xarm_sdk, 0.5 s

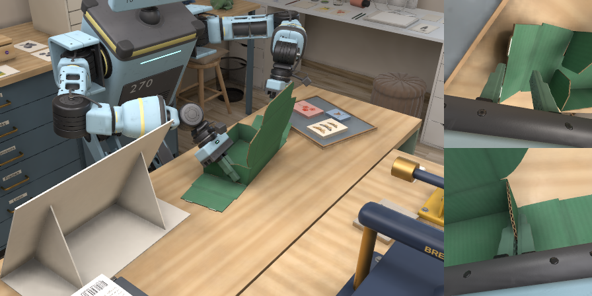R 650 -133 26, 68 21 -70, 29 -96 0, 2. L 523 173 53, 9 -31 -95, 28 -90 32, 37. Base. Camera 1446 -963 808, -61 60 -52, 70 72 0
right.set_servo_cartesian([650.0, -132.8, 26.2, 179.9, -45.6, 16.8])
right.set_gripper_position(17)
left.set_servo_cartesian([522.6, 172.6, 53.3, 161.2, 0.3, 17.2])
left.set_gripper_position(289)
base.move(0.0, 0.0, 0.0)

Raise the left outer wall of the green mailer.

right.set_servo_cartesian([650.8, -131.2, 15.8, 180.4, -46.1, 16.8])
right.set_gripper_position(0)
left.set_servo_cartesian([539.1, 122.2, 66.0, 146.2, 0.5, 16.9])
left.set_gripper_position(270)
base.move(0.0, -0.1, 0.0)
